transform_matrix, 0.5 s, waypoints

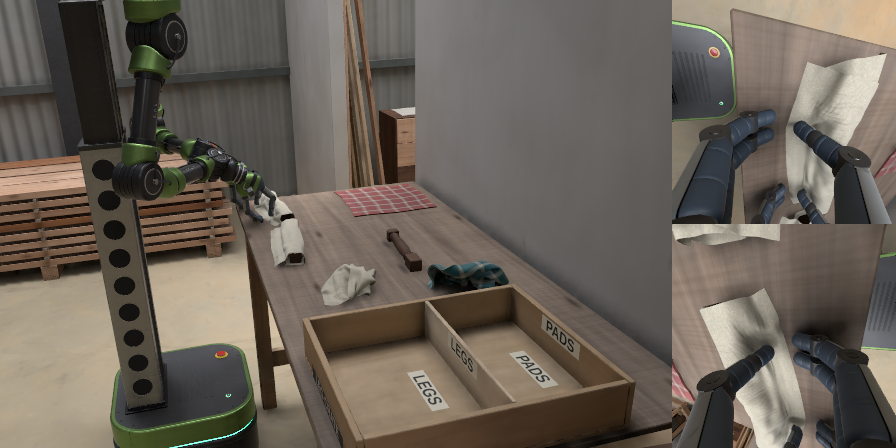R 338 -72 21, 34 0 -94, -94 0 -34, 19, tips 0 -19 145, 12 17 146, -12 17 146. L 310 65 21, 33 -3 -94, 94 1 33, 19, tips 0 19 145, 12 -17 146, -12 -18 146. Base. Camera 104 -1969 685, 23 91 -35, 97 -26 -4
right matrix: 0.002 -0.939 0.344 0.338 -1.000 -0.002 0.001 -0.072 0.000 -0.344 -0.939 0.021; gripper: 0.019; thumb: 0.000 -0.019 0.145; index: 0.012 0.017 0.146; middle: -0.012 0.017 0.146
left matrix: 0.000 0.943 0.333 0.310 1.000 0.010 -0.028 0.065 -0.030 0.333 -0.943 0.021; gripper: 0.019; thumb: 0.000 0.019 0.145; index: 0.012 -0.017 0.146; middle: -0.012 -0.018 0.146
base: 0.000 0.000 0.000

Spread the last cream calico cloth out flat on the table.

right matrix: 0.001 -0.990 0.141 0.313 -1.000 -0.001 0.000 -0.072 0.001 -0.141 -0.990 0.027; gripper: 0.020; thumb: 0.000 -0.019 0.146; index: 0.012 0.018 0.146; middle: -0.012 0.018 0.146
left matrix: 0.000 0.991 0.133 0.295 0.999 0.005 -0.036 0.067 -0.036 0.133 -0.990 0.031; gripper: 0.020; thumb: 0.000 0.019 0.146; index: 0.012 -0.018 0.147; middle: -0.012 -0.018 0.147
